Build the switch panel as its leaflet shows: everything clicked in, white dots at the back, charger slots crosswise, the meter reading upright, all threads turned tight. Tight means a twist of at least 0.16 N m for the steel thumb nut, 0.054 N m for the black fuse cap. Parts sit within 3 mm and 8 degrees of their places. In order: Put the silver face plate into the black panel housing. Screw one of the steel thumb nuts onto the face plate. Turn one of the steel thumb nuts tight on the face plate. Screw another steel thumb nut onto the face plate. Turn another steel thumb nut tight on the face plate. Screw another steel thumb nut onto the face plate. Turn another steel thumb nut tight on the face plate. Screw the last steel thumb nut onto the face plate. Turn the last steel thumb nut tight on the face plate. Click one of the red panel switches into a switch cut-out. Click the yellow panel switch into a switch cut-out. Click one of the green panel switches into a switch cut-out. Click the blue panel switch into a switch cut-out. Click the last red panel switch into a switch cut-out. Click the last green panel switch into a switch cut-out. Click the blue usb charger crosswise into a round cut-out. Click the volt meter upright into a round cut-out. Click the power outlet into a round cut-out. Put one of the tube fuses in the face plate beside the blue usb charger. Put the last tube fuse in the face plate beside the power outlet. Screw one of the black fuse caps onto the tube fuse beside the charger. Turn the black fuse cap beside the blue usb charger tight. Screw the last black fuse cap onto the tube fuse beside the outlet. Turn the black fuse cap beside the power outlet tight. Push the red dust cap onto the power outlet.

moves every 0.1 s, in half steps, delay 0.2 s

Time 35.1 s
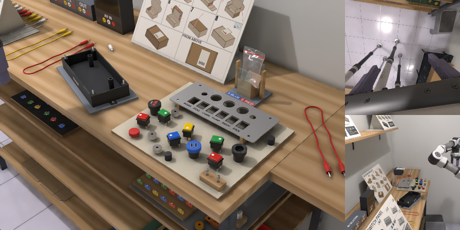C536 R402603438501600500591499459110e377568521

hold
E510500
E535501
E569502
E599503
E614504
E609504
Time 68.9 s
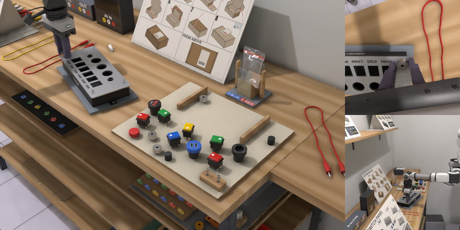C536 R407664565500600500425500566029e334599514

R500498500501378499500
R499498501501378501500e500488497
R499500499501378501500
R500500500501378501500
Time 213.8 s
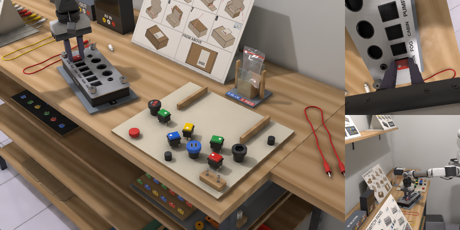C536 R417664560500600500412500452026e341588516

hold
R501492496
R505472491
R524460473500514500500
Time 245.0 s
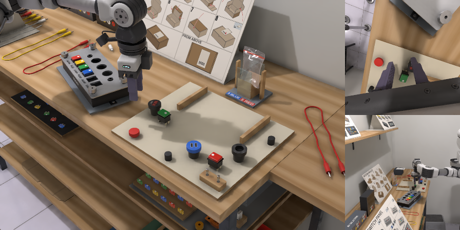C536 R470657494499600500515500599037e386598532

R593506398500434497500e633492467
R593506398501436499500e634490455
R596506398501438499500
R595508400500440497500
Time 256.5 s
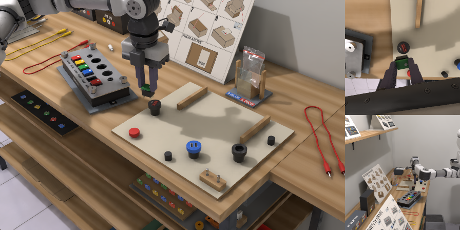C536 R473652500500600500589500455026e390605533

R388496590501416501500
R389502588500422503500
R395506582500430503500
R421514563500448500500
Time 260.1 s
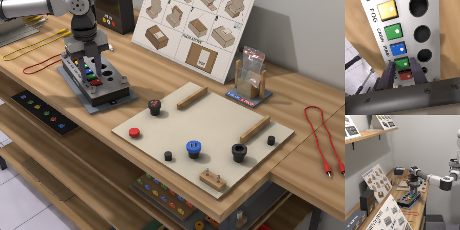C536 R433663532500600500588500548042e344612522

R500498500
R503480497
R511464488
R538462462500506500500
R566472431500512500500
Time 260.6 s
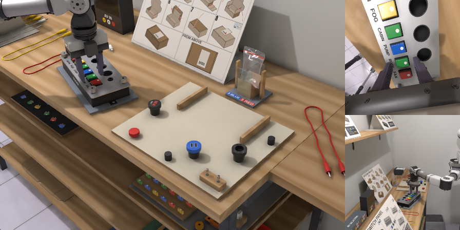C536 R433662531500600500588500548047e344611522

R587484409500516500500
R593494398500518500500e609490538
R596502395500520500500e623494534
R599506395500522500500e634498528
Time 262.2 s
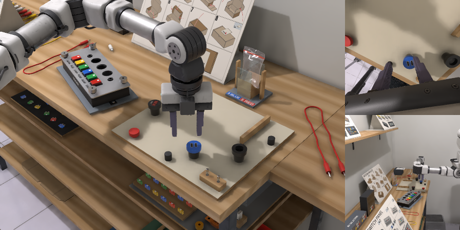C536 R501662459499600500600501501047e436605519

R500500500499500499500
hold
hold
hold
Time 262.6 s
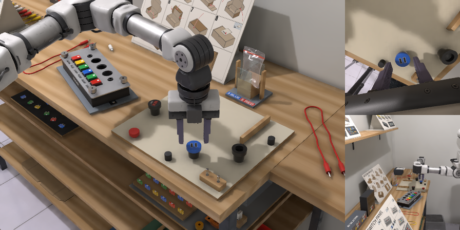C536 R504663456500600500600500500047e439605518

R501520501500498500500e503520500
R501536501500494500500e500526500
R500532500
R500514500
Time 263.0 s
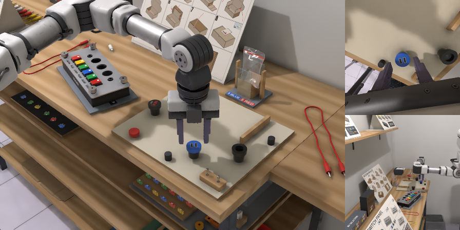C536 R504664456500600500600500500047e439607518

hold
R500500500
hold
hold
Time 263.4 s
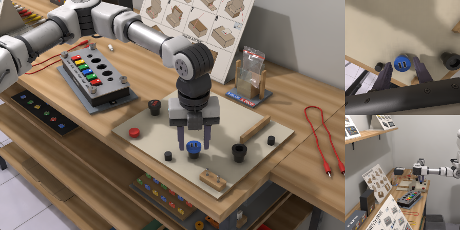C536 R504668456500600500600500503047e439609518

R500500500500500500460
R500500500500500500460
R500500500500500500460
hold
hold
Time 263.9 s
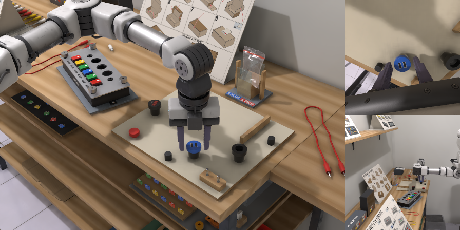C536 R504669456500600500600500502047e439609518

R500500500500500500465
R500496500
R500472500
R497446503
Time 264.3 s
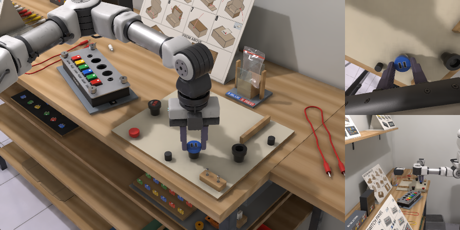C536 R504669456500600500600500502034e439609518

R487432518500498500500
R472434539500494500500
R451448574500490500500
R431466599499488501500
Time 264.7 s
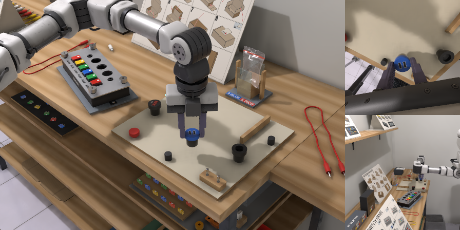C536 R502658458500600500600500503034e437605518

R420482614499486501500
R417492617499484501500
R419496618501484501500e371512534
R417498620501484501500
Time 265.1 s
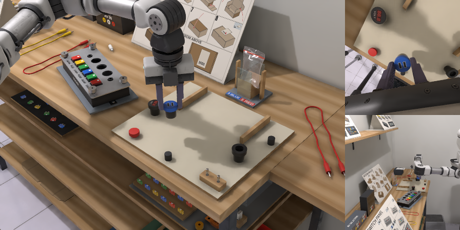C536 R489652478501600500599499512034e418601528

R419498618501484501500
R417498620499482501500
R417498617499482501500
R416498618500482500500
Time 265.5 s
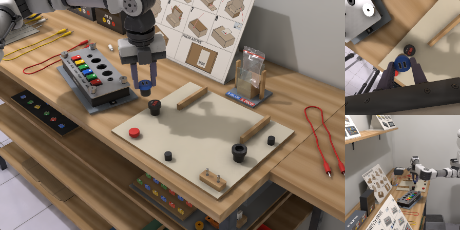C536 R472651502501600500597499523034e392604533

R419498618501482501500
R419496618501482501500e408490478
R419498618501484501500e415474474
R419498618500484500500e427476473
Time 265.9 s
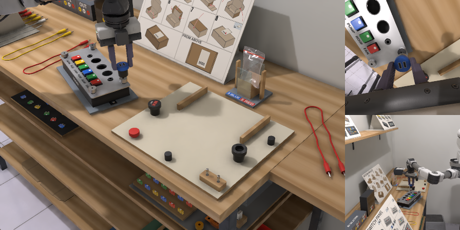C536 R455651526500600499593500536034e369605531

R419502615500484500500e444496478
R425506608501486501500
R444516582501490501500
R464520551
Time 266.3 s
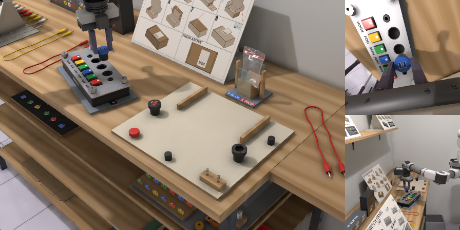C536 R439651549500600499589500546034e354602526

R484516523
R495506509
hold
hold
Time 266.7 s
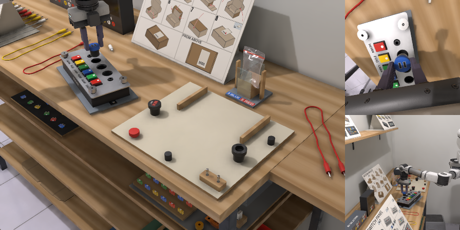C536 R432654558500600500587500548034e350604524

R500508500
R500518500500498500500
R500522500
R500518500
R500518500
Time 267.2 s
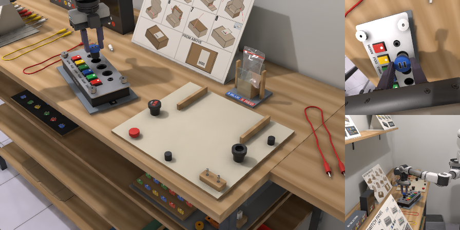C536 R432656558500600500587500549034e350605524

R500522500
R500524500
R500524500
R500522500
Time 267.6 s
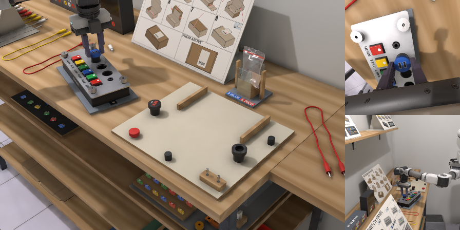C536 R432660558500600500587500549034e350607524

R500524500
R500524500
R500522500
R500522500500500500500
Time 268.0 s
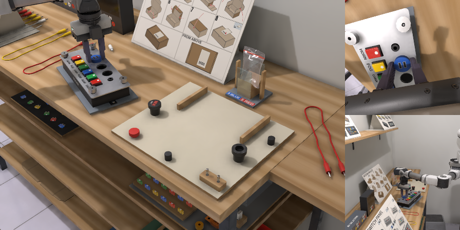C536 R432664558500600500587500549034e350609524

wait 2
R500508500
R500498500
R500494500
hold
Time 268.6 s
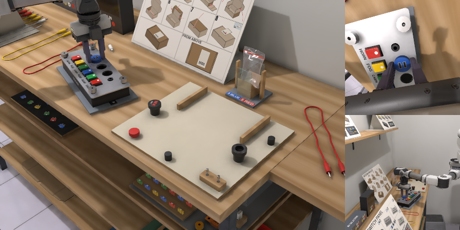C536 R432665558500600500587500549034e350610524

hold
R500494500500500500513
hold
hold
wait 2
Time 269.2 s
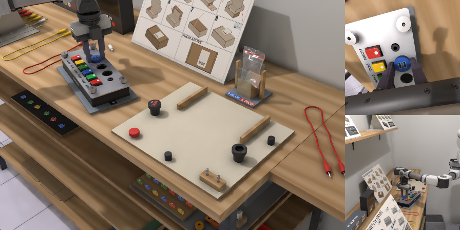C536 R432664558500600500587500549038e349609524

hold
R501492499
R505472494
R522460474500508500500
R547466443500522500500
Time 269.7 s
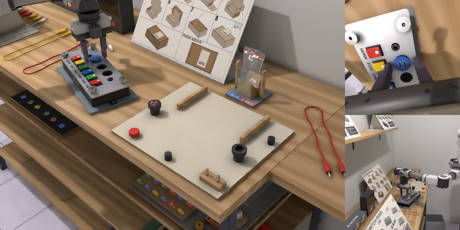C536 R432663558500600500587500549047e349609524

R570478415500536500500
R583492397499546501500
R590502390499552501500
R591508389500554500500e578508525
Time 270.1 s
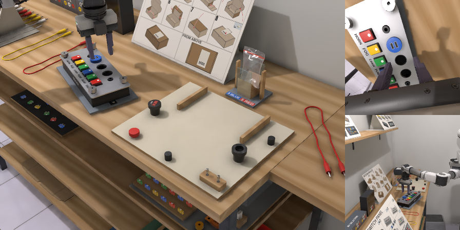C536 R440657548500600500593500537047e354605526

R591510389499554499500
R589512389499554499500
R589514389499552499500
R587518393500550500500
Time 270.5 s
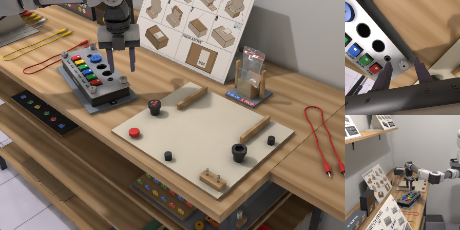C536 R459658526500600500600500501047e370605531

R574520410500540500500
R553524437500528500500
R528520463499514499500
hold
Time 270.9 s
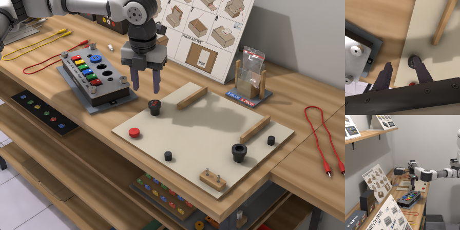C536 R476661505500600501595501468047e391606533

R503502497
hold
hold
R500518500
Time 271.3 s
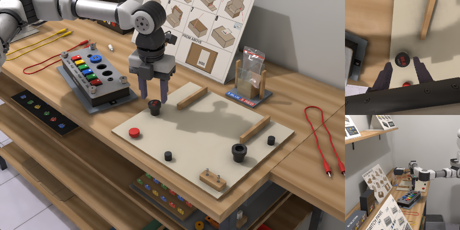C536 R479663501500600500592500462047e396607533

R500534500500498500500
R500530500
R500512500
hold
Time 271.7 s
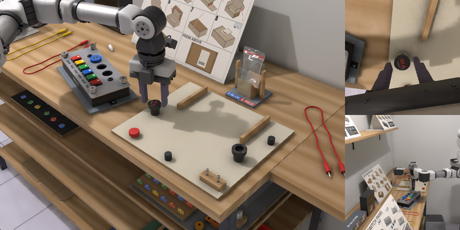C536 R479668500500600500593500463047e396609533

hold
R500500500500500500460
R500500500500500500460
R500500500500500500460
hold
R500500500500500500460
R500500500500500500490
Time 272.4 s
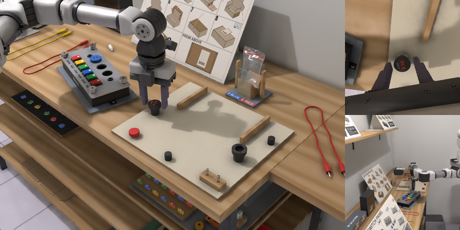C536 R479668500500600500593500463045e396610533

R500486500500500500490
R500460500500500500490
R493440507500496500500
R480432522500490500500e476474500
